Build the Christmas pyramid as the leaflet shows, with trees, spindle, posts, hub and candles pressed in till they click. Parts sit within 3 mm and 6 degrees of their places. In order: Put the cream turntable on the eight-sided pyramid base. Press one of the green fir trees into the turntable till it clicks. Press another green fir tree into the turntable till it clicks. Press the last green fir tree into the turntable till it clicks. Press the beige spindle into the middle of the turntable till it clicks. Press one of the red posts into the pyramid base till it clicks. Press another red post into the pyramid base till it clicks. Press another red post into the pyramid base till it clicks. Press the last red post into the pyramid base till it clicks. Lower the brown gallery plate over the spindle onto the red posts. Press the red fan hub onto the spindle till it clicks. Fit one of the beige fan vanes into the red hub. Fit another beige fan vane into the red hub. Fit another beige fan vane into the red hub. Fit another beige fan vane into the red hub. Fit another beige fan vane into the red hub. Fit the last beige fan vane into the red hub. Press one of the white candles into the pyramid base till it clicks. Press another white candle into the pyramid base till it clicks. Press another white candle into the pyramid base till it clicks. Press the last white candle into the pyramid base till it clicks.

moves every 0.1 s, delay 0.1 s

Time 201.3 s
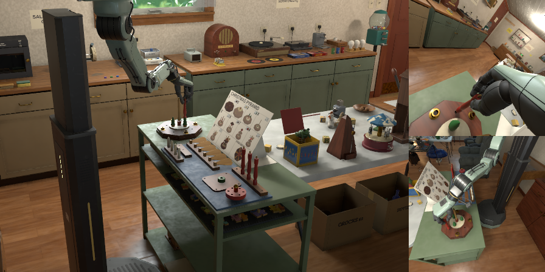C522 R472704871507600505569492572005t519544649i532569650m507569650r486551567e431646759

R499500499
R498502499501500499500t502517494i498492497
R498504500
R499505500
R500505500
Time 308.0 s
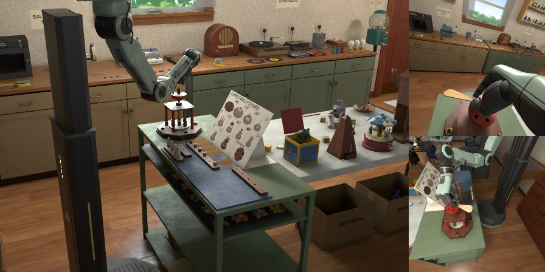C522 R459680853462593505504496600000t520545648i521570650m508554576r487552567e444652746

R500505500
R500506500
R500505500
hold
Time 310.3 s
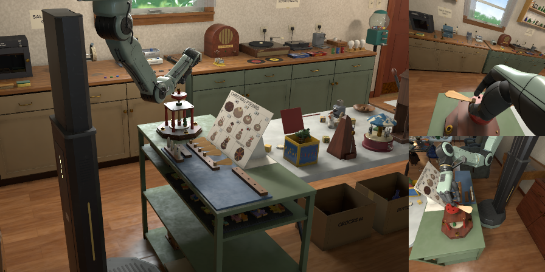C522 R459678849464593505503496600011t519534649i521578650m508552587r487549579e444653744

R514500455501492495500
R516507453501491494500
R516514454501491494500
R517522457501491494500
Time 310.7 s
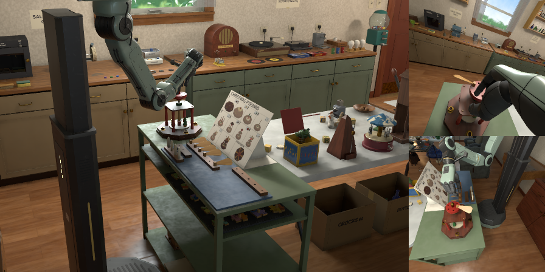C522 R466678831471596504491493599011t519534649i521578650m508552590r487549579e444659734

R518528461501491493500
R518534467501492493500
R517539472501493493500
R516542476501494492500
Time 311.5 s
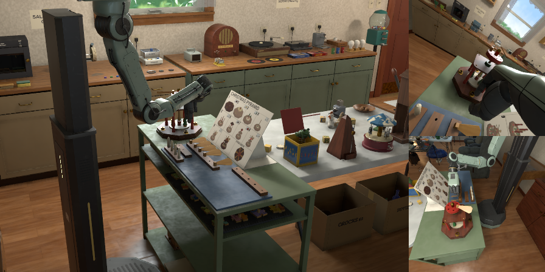C522 R482709804491599505468492594011t519534649i521578650m508552590r487549579e440667715

R505538485501497496500
R502530492
R501519497500499499500
R500509499
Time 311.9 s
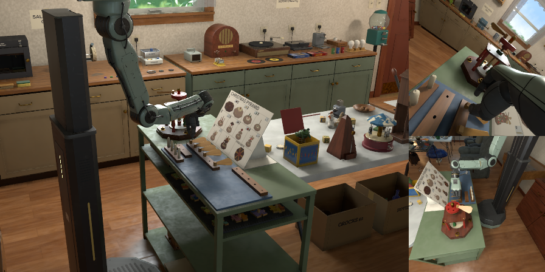C522 R485725797497600506463493593011t519534649i521578650m508552590r487549579e437669711

R500502500
R500500500
hold
hold
R500505501
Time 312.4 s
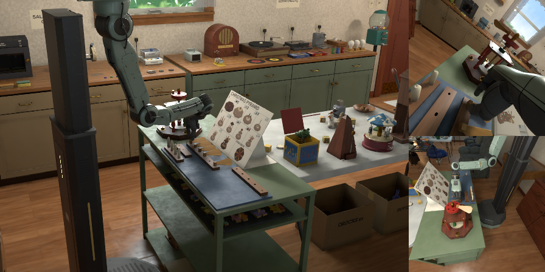C522 R485728797497600506463493592011t519534649i521578650m508552590r487549579e437669711

R500510501t500502500i500499500
R500512501500500499500t500505500i500496500
R500511500
R500507500t500504500i500496500
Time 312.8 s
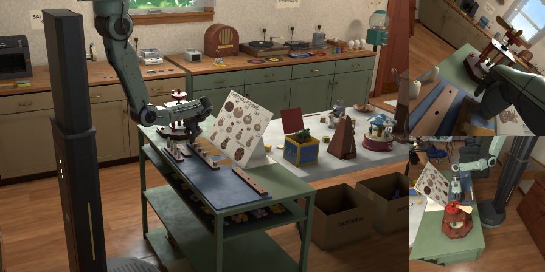C522 R485732797498600506463493592007t520537649i521576650m508552590r487549580e438668712

R500502500t500504500i500496500
Rt500504500i500496500
Rt500504500i501495500
Rt500499500i501495500
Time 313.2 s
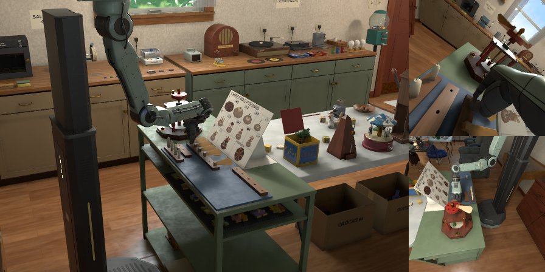C522 R485733797498600506463493592001t520541649i521571650m508552590r487549580e438668712

R500499500i500497500
R500495500t500507498i500495498m500500499r500500499
R500489500t501515496i501491496m500500496r500500496
R500487500t502520494i503486495
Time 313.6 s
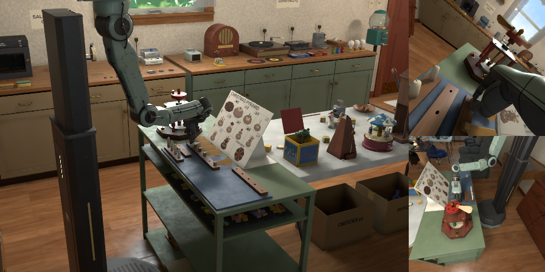C522 R485732797498600506463493593000t519541649i522569650m508552589r487549579e437668711

R500488500t502517495i502486495m500500496r500500496
R500493500i502485495m500500496r500500497
Ri502484494m500500496r500500497
Rm500500496r500501497
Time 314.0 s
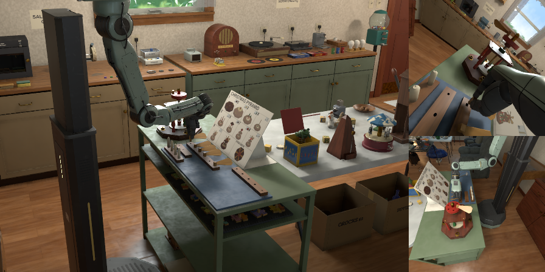C522 R485727797498600506463493592000t519544648i522569650m508552584r487549574e437669711

hold
R500498500m500500496r500501497
R500493500500502500500
R500487500500504500500m500500497r500501497
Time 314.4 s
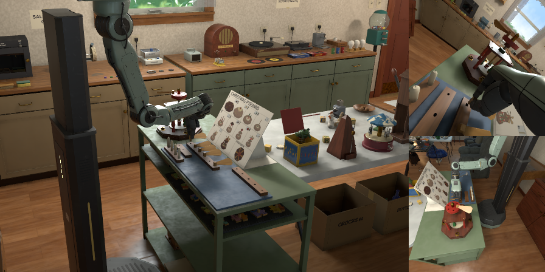C522 R485727797498600506463493592000t519544648i522569650m508553580r487550571e437669711

R499478502500507500500m500501497
R499469505500512500500
R498463509500515500500m500501498r500501499
R497461512500517500500
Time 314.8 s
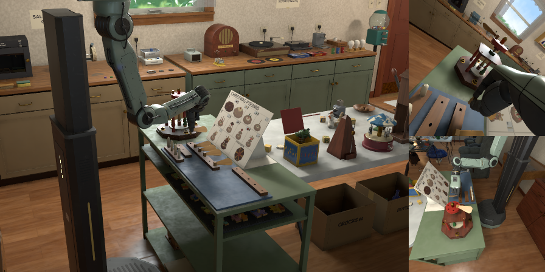C522 R485716799499600507477493597000t519544648i522569650m508554576r487551568e434669710

R496461515500518500500
R496462517500518500500
R496463519500517499500
R495464521500517499500
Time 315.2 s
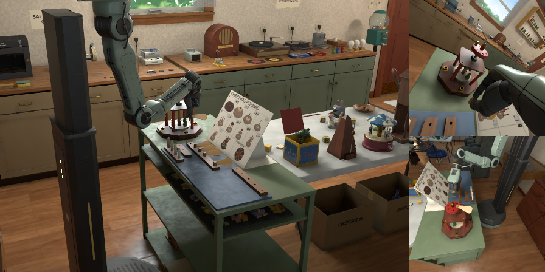C522 R483699806501600506504494600000t519544648i522569650m508554576r487552568e432670710

R494465522500518500500
R494467523500518500500
R494468525500517499500
R493470525499517499500
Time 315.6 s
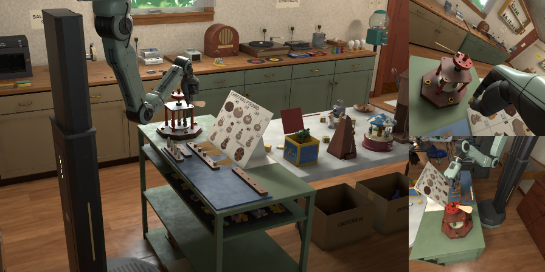C522 R480684815503600506530494595000t519544648i522569650m508554576r487552568e432668717

R493472526499518499500
R492475527500518499500
R491478528500517499500
R492482528499517499500
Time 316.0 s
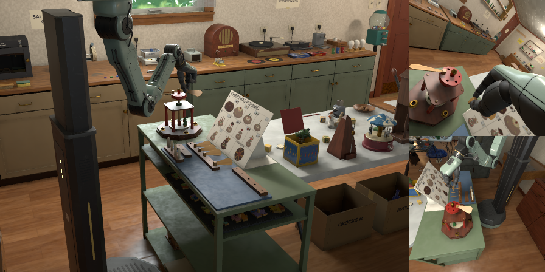C522 R478673825506600504552494585000t519544648i522569650m508554576r487552568e432664729

R492487527499518499500
R491492527499518499500t504515495
R491500526499517499500
R491507524499517499500
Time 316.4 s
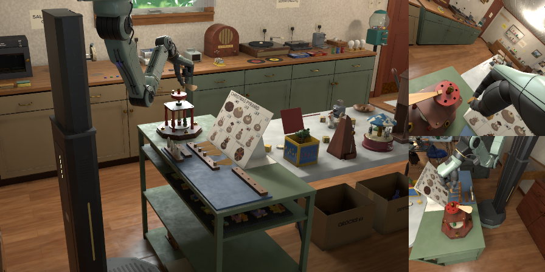C522 R473667839507600500575494566000t519544648i522569650m508554576r487552568e430658743

R492517519500515499500
R493523514500513499500
R496522507500508499500
R499515502500503499500
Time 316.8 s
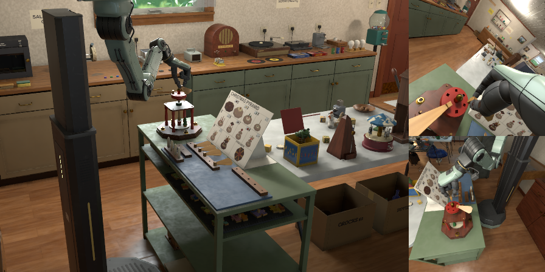C522 R470675846508600498588494548000t520544649i522569650m508554576r487552568e427653751

R500509499
hold
R500500500
hold
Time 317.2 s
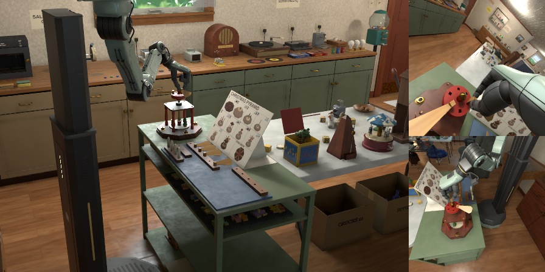C522 R470678846509600498588494547000t520544649i522569650m508554576r487552568e426654751

hold
hold
hold
R500500499499500499500
R499501500497499497500
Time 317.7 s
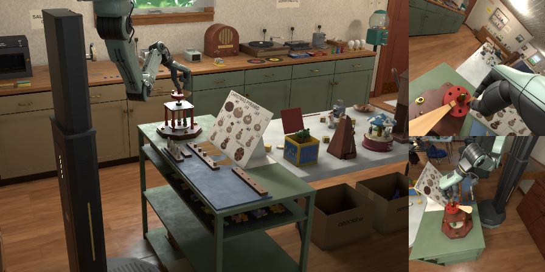C522 R470678846509600498588493547000t520544649i522569650m508554576r487552568e426654751

R499502501495498496500
R499502500494497496500
R499501500495498497500
hold
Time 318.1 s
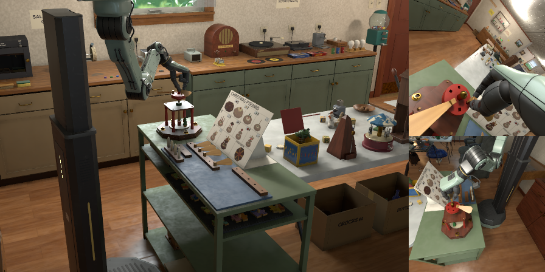C522 R470679846515598490586492550000t520544649i522569650m508554576r487552568e425653752

R500501500
R500503499
R500505499
R500506500
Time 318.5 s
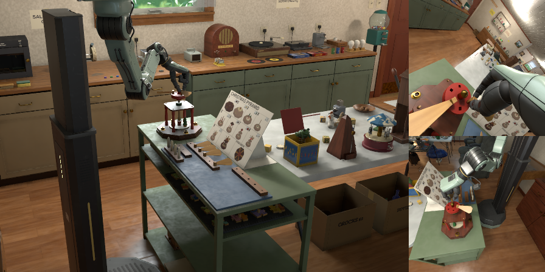C522 R470679846515598490586492550000t520544649i522569650m508554576r487552568e425653753

R500506500
R500506500
R500505500
R500504500
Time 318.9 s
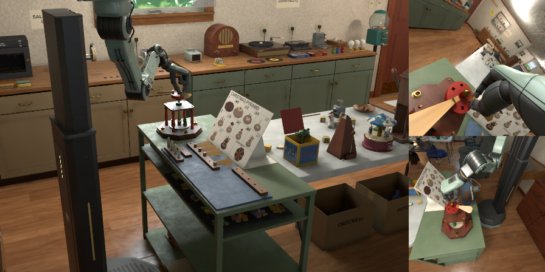C522 R470682846515598490586492550000t520544649i522569650m508554576r487552568e424653752

hold
R500501499
hold
hold
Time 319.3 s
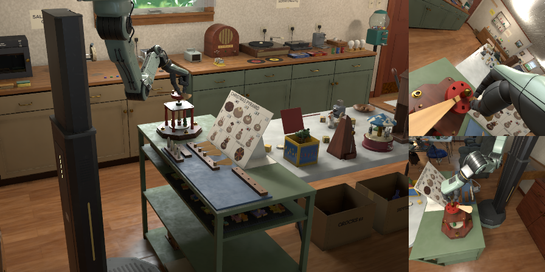C522 R470683846515598490586492550000t520544649i522569650m508554576r487552568e424653752

Rt501511496i502489496
Rt500503499i500497499
Rt500499500i500501500
hold
Rt501499500i500501500
hold
Rt500497500i499503500
Rt500495500i499504500
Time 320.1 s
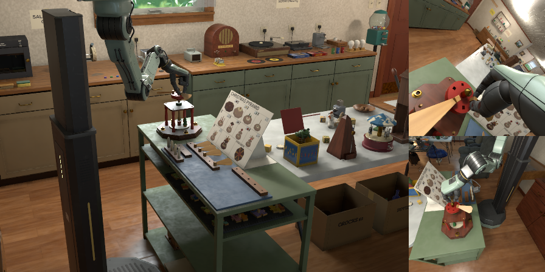C522 R470683846515598490586492550002t520541649i521571650m508554576r487552568e424653752

Rt500496500
Rm500499506r500498505
R500498500m500499505r500497508
R500493500m500499509r500497508
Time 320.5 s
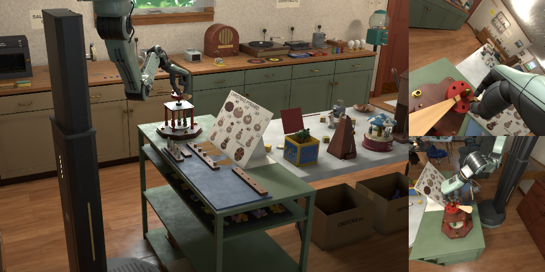C522 R470683846515598490586492550008t520537649i521575650m508553577r487551569e424653752

R501488500t500498500i500502500r500499507
R502488496500498500500m500501505
R503490491500496500500m500500503
R507493481500492499500t500499500m500500503r500500501
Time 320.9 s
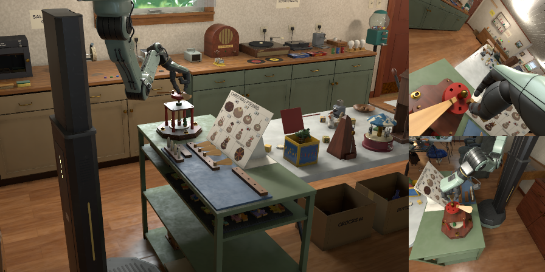C522 R470679846515598490586492551009t520536649i521576650m508552585r487548578e425653752

R511495472500487499500r500500501
R513497465499484500500m500500502
R514498462499482500500m500500502
R514501462499481499500
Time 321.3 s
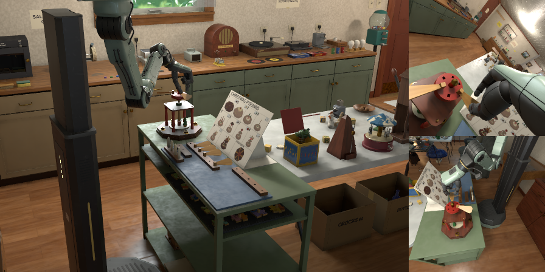C522 R474677837518598492577491563010t520535649i521578650m508552588r487548579e427660740

R514504463499481499500
R512507465499482499500
R511510465499482499500
R511514466499481500500
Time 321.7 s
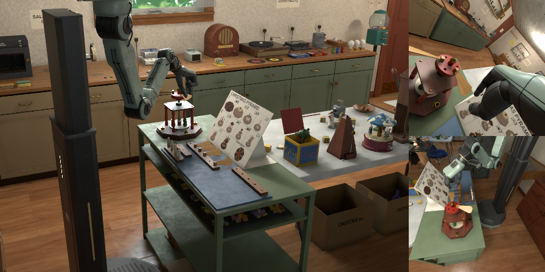C522 R481678819521598497553491585010t520535649i521577650m508552590r487548580e428667724

R510518468499481500500
R508524471499482499500
R507528473500482499500
R506533475500482499500
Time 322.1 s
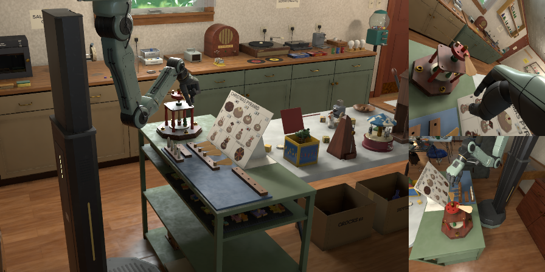C522 R485686805523597503526491596010t520535649i521577650m508552590r487548580e427671709

R506536476499481499500
R505540477499481499500
R505543479499481499500
R505545480499482499500
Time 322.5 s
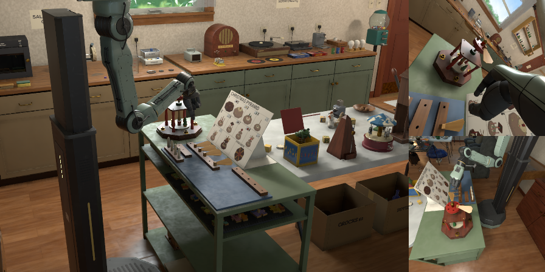C522 R488699796523597508501492600010t520535649i521577650m508552590r487548580e423672701

R505544480500482499500
R504540482500484499500
R503534485499486499500
R503523491499491500500
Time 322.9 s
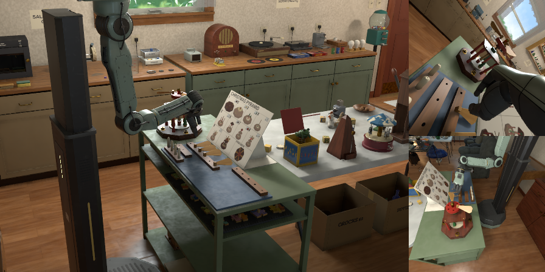C522 R490720786521597514471492595010t520535649i521577650m508552590r487548580e423672699

R502514496500496500500
R500506499
R499502499
hold
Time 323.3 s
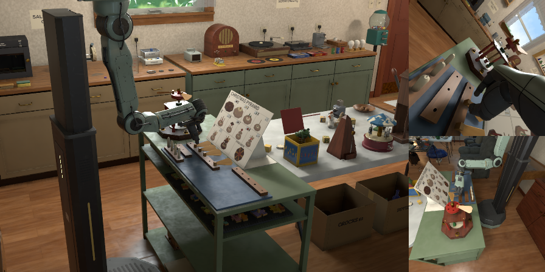C522 R491728784520597516462492592010t520535649i521577650m508552590r487548580e425672699

hold
hold
R500505501499500500500
R500510500t500501500i500498500
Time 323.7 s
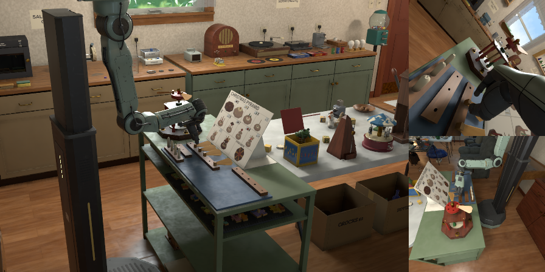C522 R491728784520597516463493592010t520535649i521577650m508552590r487548580e425672699

R500512500t500504500i501495500
R500512500i501495500
R500507500t499504500i500494500
Rt500504500i500495500
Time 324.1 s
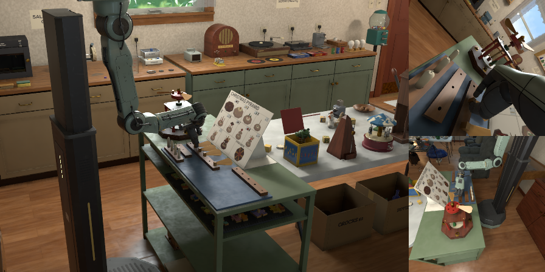C522 R491733784520597515463493592005t520538649i522573650m508552590r487548580e425672699

Rt500504500i500494500
Rt500504500i501494500
Rt500502499i501496499
R500499500t501509497i502491496m500500497r500500497
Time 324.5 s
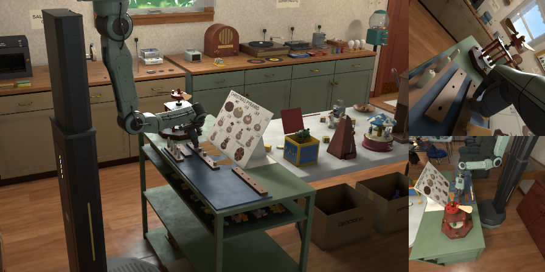C522 R491733784520597515463493593001t519541649i522569651m508552590r487548580e425672699

R500495500t502515495i503485494m500499496r500500496
R500490500t502516495i503485494
R500487500i502484494m500500496r500500497
R500487500m500500496r500500497
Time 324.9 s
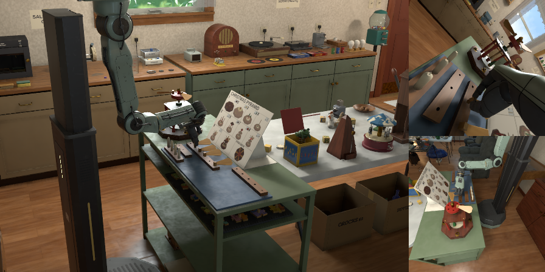C522 R491730784520597515463493593000t520542648i523568650m508552586r487548576e425672699

R500492500t502515495m500500496r500500497
Rm500500496r500501497
Rm500500496r500501497
hold
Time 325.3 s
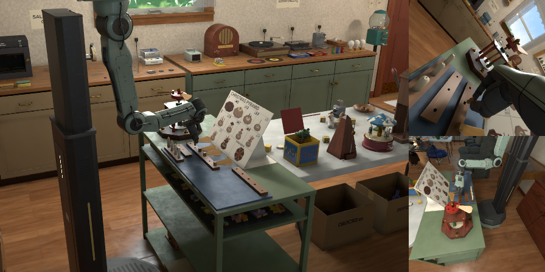C522 R491727784520597515463493593000t519542648i522567650m508552581r487549572e425672699

R500499500m500500497r500501497
R500494500
R500487502500499500500m500501498r500501498
R499476508500497500500
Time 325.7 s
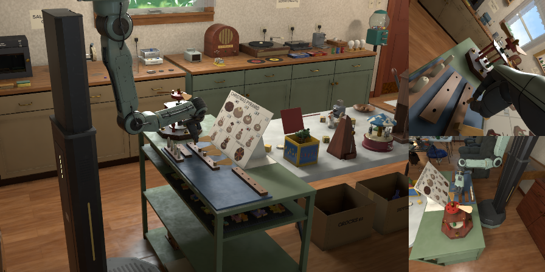C522 R490725784520597515462493592000t519542648i522567650m508552577r487550569e425672699

R498465514499496500500m500502499r500501499
R498459520499494500500
R498457526500492500500
R498457529500492500500
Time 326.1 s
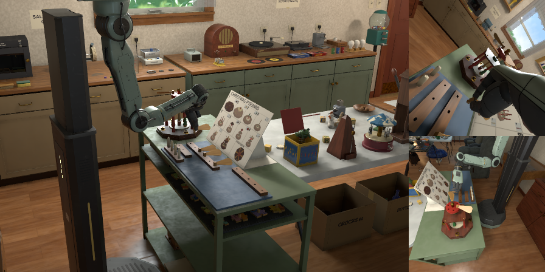C522 R489710791519597516455494589000t519542648i522567650m508554576r487551568e429671703

R498458531500492500500
R498459533500491500500
R498460534500491500500
R496462535501491500500
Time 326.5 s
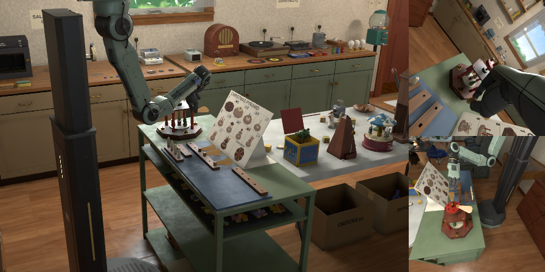C522 R488691805518597518444495583000t519542648i522567650m508554576r487551568e439667715

R495464537501492500500
R494466539501492500500
R492468540501491499500
R489472542501491499500
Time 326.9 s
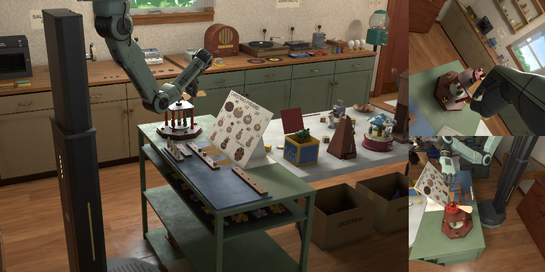C522 R485676822516596521434494575000t519542648i522567650m508554576r487551568e449660730

R487477544501491500500
R484483545501490500500
R482488546501490500500
R480498546501491500500
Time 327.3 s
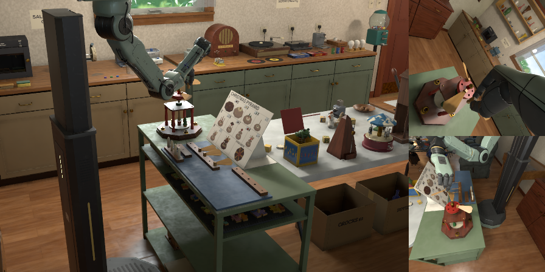C522 R479667841513596524424495564000t519542648i522567650m508554576r487551568e453649745

R480508543501492500500
R483519533502493499500
R488525523502495499500
R494523511
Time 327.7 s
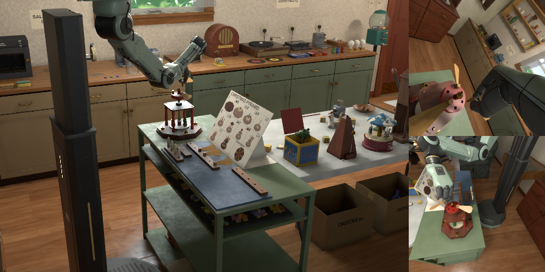C522 R470672858511596525416495555000t519542648i522567650m508554576r487551568e452640758

R499516502
R501510498501500500500
hold
R500500500
